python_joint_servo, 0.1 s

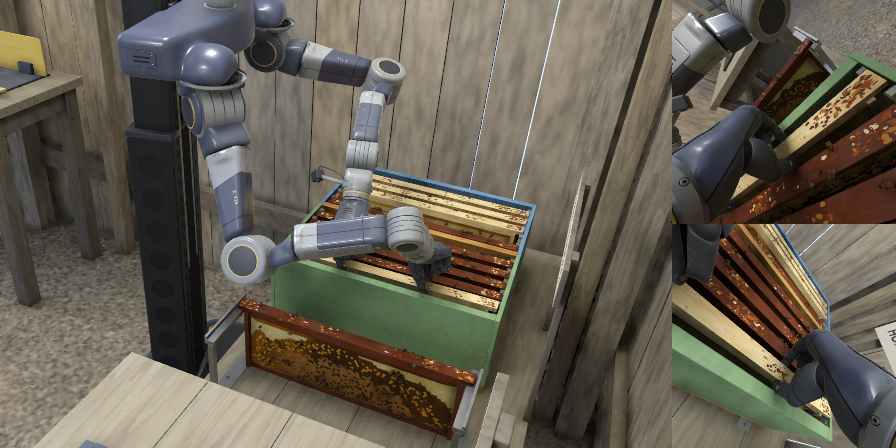R joints 48 41 -48 79 66 -84 -75, 538 -227 180, 22 1 -98, 24 97 6, 10, tips 14 29 124, 15 64 125, 7 45 63, -10 43 56, -22 42 51. L joints 1 77 -105 87 78 -33 -19, 362 -184 178, 19 -10 -98, 24 97 -6, 10, tips 14 -30 124, 15 -64 125, 7 -45 62, -10 -43 56, -22 -42 51. Torso joints 553. Base. Camera 477 -1337 983, -11 85 -52, 99 16 6
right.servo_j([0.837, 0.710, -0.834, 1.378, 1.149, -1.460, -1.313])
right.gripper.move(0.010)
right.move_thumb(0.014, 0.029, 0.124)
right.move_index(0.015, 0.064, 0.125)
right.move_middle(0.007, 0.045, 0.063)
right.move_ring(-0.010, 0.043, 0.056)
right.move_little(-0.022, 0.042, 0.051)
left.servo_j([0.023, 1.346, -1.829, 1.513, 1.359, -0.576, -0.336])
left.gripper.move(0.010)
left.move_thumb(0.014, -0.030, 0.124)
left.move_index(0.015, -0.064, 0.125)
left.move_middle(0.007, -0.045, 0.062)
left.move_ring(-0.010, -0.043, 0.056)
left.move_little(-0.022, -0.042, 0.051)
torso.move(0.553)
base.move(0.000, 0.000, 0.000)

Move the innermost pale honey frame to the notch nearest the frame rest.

right.servo_j([0.840, 0.710, -0.832, 1.382, 1.150, -1.464, -1.314])
right.gripper.move(0.000)
right.move_thumb(0.017, 0.057, 0.113)
right.move_index(0.020, 0.038, 0.113)
right.move_ring(-0.010, 0.044, 0.055)
right.move_little(-0.021, 0.042, 0.051)
left.servo_j([0.023, 1.348, -1.827, 1.517, 1.358, -0.578, -0.333])
left.gripper.move(0.000)
left.move_thumb(0.016, -0.057, 0.113)
left.move_index(0.020, -0.037, 0.113)
left.move_middle(0.007, -0.045, 0.063)
left.move_ring(-0.011, -0.042, 0.056)
left.move_little(-0.021, -0.041, 0.052)
